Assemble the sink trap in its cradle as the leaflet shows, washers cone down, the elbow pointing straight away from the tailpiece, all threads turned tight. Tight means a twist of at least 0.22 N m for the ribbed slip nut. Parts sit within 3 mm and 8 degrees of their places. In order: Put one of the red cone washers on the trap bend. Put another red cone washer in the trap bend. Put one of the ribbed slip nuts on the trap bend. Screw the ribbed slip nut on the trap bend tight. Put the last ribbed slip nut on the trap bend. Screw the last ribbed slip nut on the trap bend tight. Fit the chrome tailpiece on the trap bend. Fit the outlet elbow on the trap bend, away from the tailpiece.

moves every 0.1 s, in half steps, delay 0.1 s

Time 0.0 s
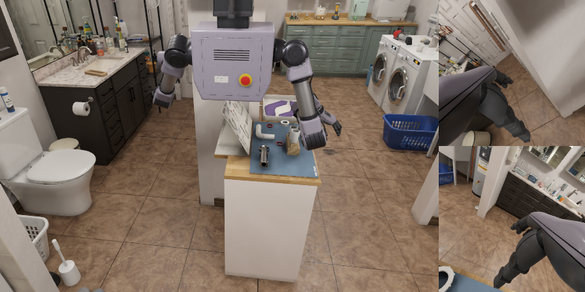C533 R642692588508599511598495479096t515488623i526605624m505606625r484606622l460602603e596654507 L431662689500600500485500401096t515512623i526395624m505394625r484394622l460398603e430642589

hold
Rm500498500
Rm500481499r501490501l500498501
Rm500456485r504458494l505476507
Rm500445462r505437467l511447495
Ri500499500m500459456r503449447l512440467
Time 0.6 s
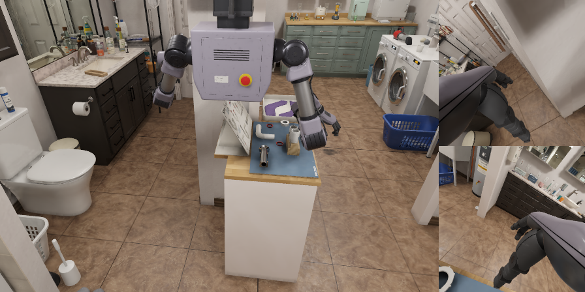C533 R642692588508599512598495479086t515488623i526605624m505572617r487577620l464587609e596654507 L431662689500600500485500401096t515512623i526395624m505394625r484394622l460398603e430642589

Rm500482469r501478457l507462454
Rr500496479l501490466
Ri500501500m500499494r500499493l499501485
Ri500499501m500500495r500500495l500501494
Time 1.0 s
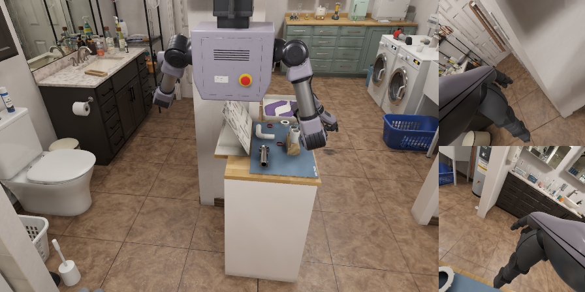C533 R642692588508599511598495479071t515488623i526604625m505543578r489539570l473537564e596654507 L431662689500600500485500401096t515512623i526395624m505394625r484394622l460398603e430642589

R496496506500496500500t500503501i499492501l500500496
R487490517503492501500t500507501i499488501
R473486534506484504500t500510501i499488500
R458480552508476506500t500511500i499490495
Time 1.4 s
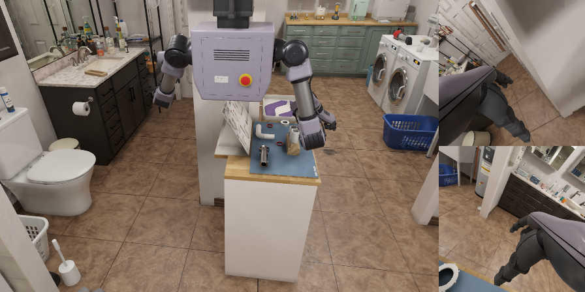C533 R639690592505599514599497486058t515495624i525593626m505543574r489540566l473538560e594655509 L431662689500600500485500401096t515512623i526395624m505394625r484394622l460398603e430642589

R449480563511470507500t500510498i499490491
R446486568511468509500t500510493i499490487
R445490570511466509500t500511489i500496493
R443496571511466509500t500508489i500496494
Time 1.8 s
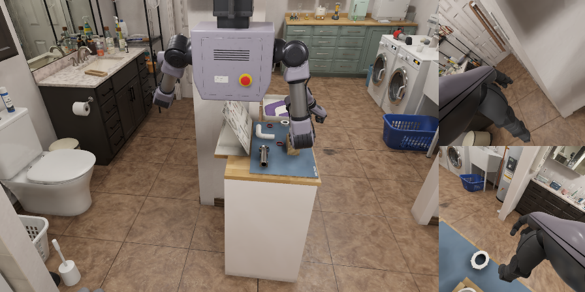C533 R628687604497598521600502506040t515507620i524580614m505543574r489540566l473538559e586658514 L431662689500600500485500401096t515512623i526395624m505394625r484394622l460398603e430642589

R443502571511466509500
R445508570511466509500t500501499i500499499
R444514573513464508500t500504500i500496498m500500499r500500499l500500499
R443522571513466508500t500501497i500500499m500500501r500501500l500499500
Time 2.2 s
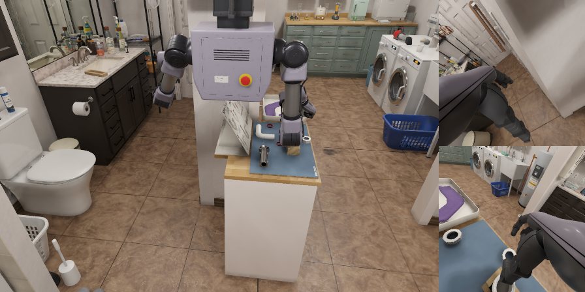C533 R616688620485595526595507532032t515513612i524578611m505543574r489540566l473538559e577660523 L431662689500600500485500401096t515512623i526395624m505394625r484394622l460398603e430642589

R443528571511466509500t500502499i500498499m500501500l500499500
R445534570511466509500t500499497i500502500m500500501r500500501l500500501
R445540570511466509500t500500499
R445546570511466509500
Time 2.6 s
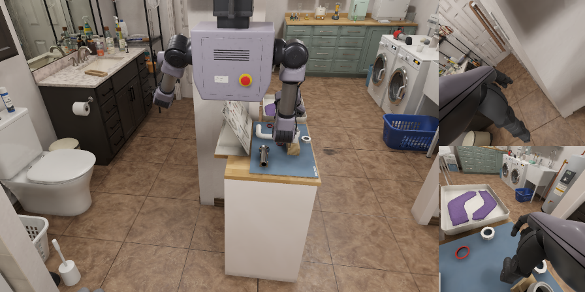C533 R603694637472592528582508556030t516515610i524577610m505544574r489540566l473537560e571661531 L431662689500600500485500401096t515512623i526395624m505394625r484394622l460398603e430642589

R446550572511466509500
R447554570511468509500
R450558565511470509500
R454560559511472509500
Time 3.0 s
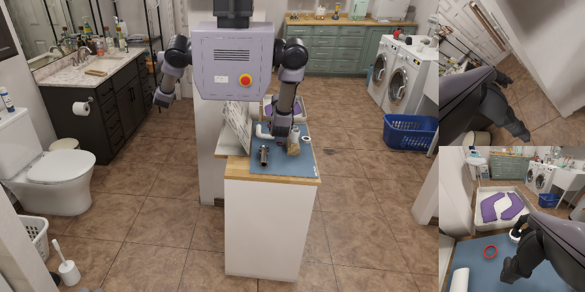C533 R590705652459587526565508576030t516515609i524578610m505543575r489540567l473537560e569660542 L431662689500600500485500401096t515512623i526395624m505394625r484394622l460398603e430642589

R465552547508478506500
R476538531505486503500
R488522514503492503500
hold
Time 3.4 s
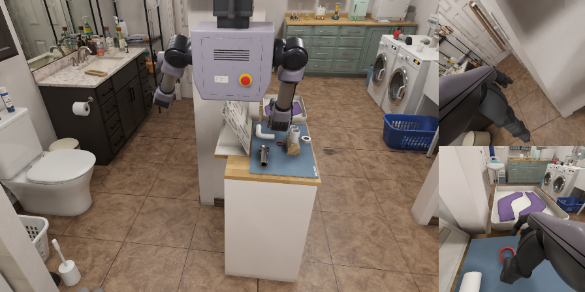C533 R582715662452584524552505585030t516515609i524578610m505543575r489540567l473537560e570658552 L431662689500600500485500401096t515512623i526395624m505394625r484394622l460398603e430642589

R502502499
hold
hold
R500506500
R498516501
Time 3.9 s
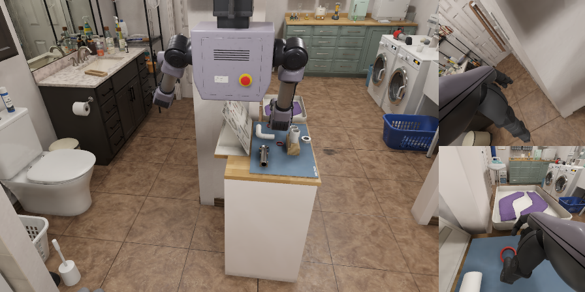C533 R582716662451584524552505585030t516515609i524578610m505543575r489540567l473537560e570657553 L431662689500600500485500401096t515512623i526395624m505394625r484394622l460398603e430642589

R496526501
R496536501
R496538501
R496532501
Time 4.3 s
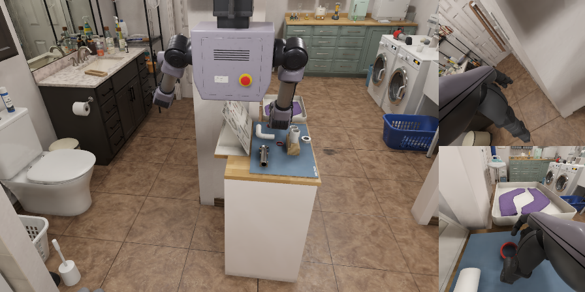C533 R581722662451584524552506585030t516515609i524578610m505543575r489540567l473537560e570657554 L431662689500600500485500401096t515512623i526395624m505394625r484394622l460398603e430642589

R496524501
R498516501
R498508501
R500506500
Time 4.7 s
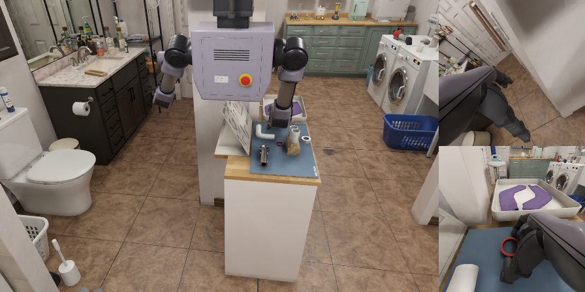C533 R581726662451584524552506585031t516515609i524578610m505543575r489540567l473537560e571656557 L431662689500600500485500401096t515512623i526395624m505394625r484394622l460398603e430642589

hold
Rt499502500i500498500
Rt499505500i500495500
hold
Ri499495500
Rt499504500i500495500
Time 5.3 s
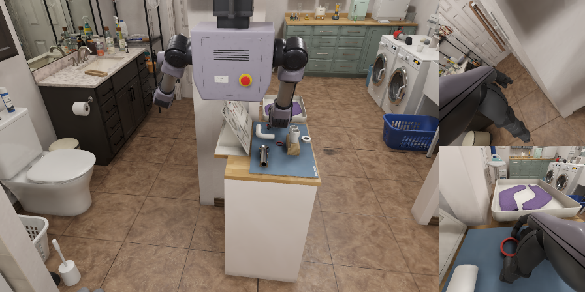C533 R581726663451584524552505585027t517517608i523574610m505543575r489540567l473537560e571656557 L431662689500600500485500401096t515512623i526395624m505394625r484394622l460398603e430642589

Rt499506500i500495500
Ri500498500
Rt499503500i500498499m500500499r500500499l500500499
Rt499505499i500496498m500500497r500500497l500500497
hold
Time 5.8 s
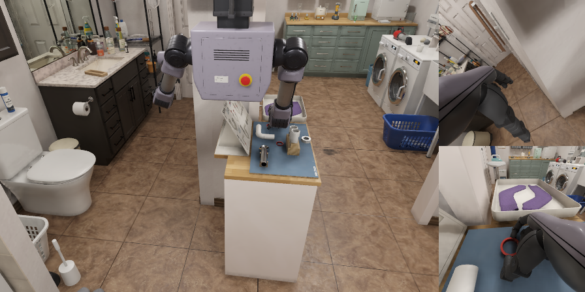C533 R581726663451584524552505585024t517518608i523571610m505543574r489540566l473537559e570656557 L431662689500600500485500401096t515512623i526395624m505394625r484394622l460398603e430642589

Ri500495499m500500497r500500497l500500497
R499500498t499505500m500500497r500500497l500500498
R499494498m500500497r500500497l500500498
R499480498m500500497r500500497l500500498
